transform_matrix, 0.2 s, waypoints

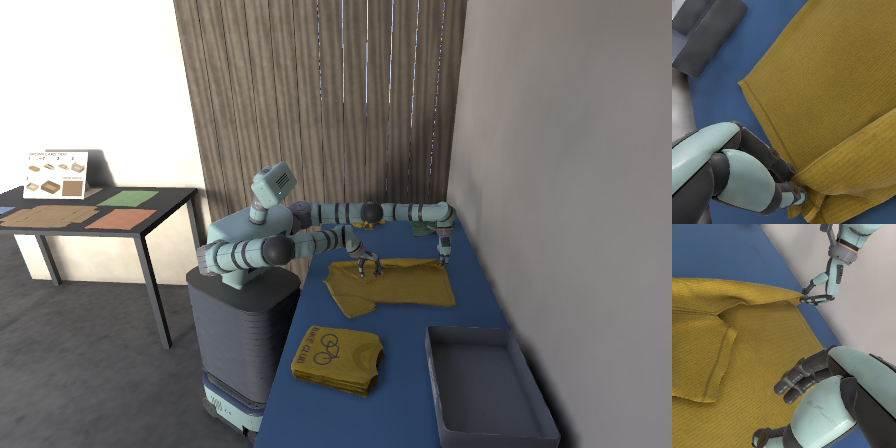R 526 148 77, 0 0 -100, 67 74 0, 35, tips 12 15 104, 18 63 105, 3 63 105. L 705 423 46, -11 26 -96, -55 79 28, 0, tips 13 -31 105, 18 -43 106, 3 -38 105. Base. Camera 1123 -921 848, -52 75 -42, 83 56 -2
right matrix: -0.741 0.671 -0.001 0.526 0.671 0.741 0.002 0.148 0.002 0.001 -1.000 0.077; gripper: 0.035; thumb: 0.012 0.015 0.104; index: 0.018 0.063 0.105; middle: 0.003 0.063 0.105
left matrix: -0.829 -0.548 -0.111 0.705 -0.556 0.788 0.264 0.423 -0.057 0.281 -0.958 0.046; gripper: 0.000; thumb: 0.013 -0.031 0.105; index: 0.018 -0.043 0.106; middle: 0.003 -0.038 0.105
base: 0.000 0.000 0.000

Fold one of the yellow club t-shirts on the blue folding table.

right matrix: -0.741 0.671 0.000 0.526 0.671 0.741 0.002 0.149 0.001 0.001 -1.000 0.077; thumb: 0.012 0.015 0.105; middle: 0.003 0.064 0.105
left matrix: -0.830 -0.544 -0.121 0.711 -0.554 0.780 0.292 0.412 -0.065 0.309 -0.949 0.035; thumb: 0.019 -0.071 0.082; index: 0.015 -0.016 0.090; middle: 0.005 -0.027 0.097
